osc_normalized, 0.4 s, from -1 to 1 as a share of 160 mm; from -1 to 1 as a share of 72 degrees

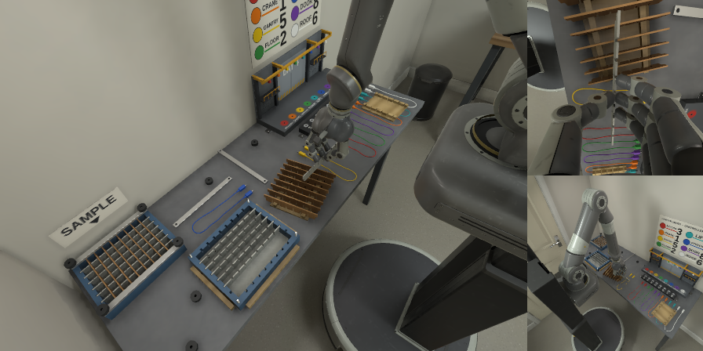R 426 -14 909, 13 -1 -99, 99 -8 13, 0, tips 0 -12 175, 30 9 178, 0 9 178, -30 10 178. Base. Camera 165 565 1556, 43 -47 -77, -79 -61 -7

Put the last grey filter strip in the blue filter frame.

[-0.035, 0.595, -0.002, 0.000, 0.000, 0.000, 1.00, 0.000, 0.000, 0.000, 0.000, 0.000, 0.000, 0.000, 0.000, 0.000, 0.000, 0.000, 0.000, 0.000, 0.000, 0.000]
